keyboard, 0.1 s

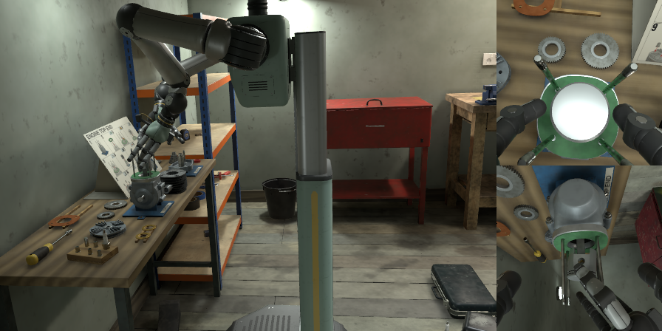R -378 368 1728, -9 70 -71, 99 0 -13, 100, tips 0 -60 145, 23 102 129, 0 58 147, -23 103 129. L -393 395 1592, -58 82 5, 11 2 99, 57, tips 0 38 145, 23 -94 136, 0 -36 147, -23 -97 134. Base. Camera 596, -1 27 96, 100 5 0

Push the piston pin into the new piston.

L> r9
